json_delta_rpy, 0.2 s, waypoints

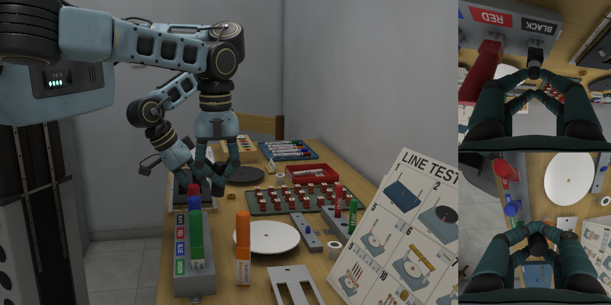R 481 13 214, 0 0 -100, 84 54 0, 0, tips 19 0 127, 19 6 132, -19 5 132, -19 -1 127. L 353 135 125, 36 35 -86, -71 71 0, 12, tips 19 13 130, 19 -15 131, -19 -6 128, -19 6 128. Base. Camera 865 -627 487, -47 84 -29, 88 48 -2

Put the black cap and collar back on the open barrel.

{"right": {"position": {"x": 0.0, "y": 0.1, "z": 0.1}, "thumb": {"thumb_x": -1.1, "thumb_y": 30.8, "thumb_z": -27.3}, "index": {"index_x": 0.0, "index_y": -48.8, "index_z": -59.2}, "middle": {"middle_x": 0.0, "middle_y": -48.3, "middle_z": -61.2}, "ring": {"ring_x": 0.0, "ring_y": 41.1, "ring_z": -47.1}}, "left": {"position": {"x": 0.0, "y": 0.0, "z": 0.1}, "grip": 0.17, "thumb": {"thumb_x": 0.0, "thumb_y": 5.0, "thumb_z": 0.0}, "index": {"index_x": 0.0, "index_y": -5.0, "index_z": 0.0}, "middle": {"middle_x": 0.0, "middle_y": -5.0, "middle_z": 0.0}, "ring": {"ring_x": 0.0, "ring_y": 5.0, "ring_z": 0.0}}}
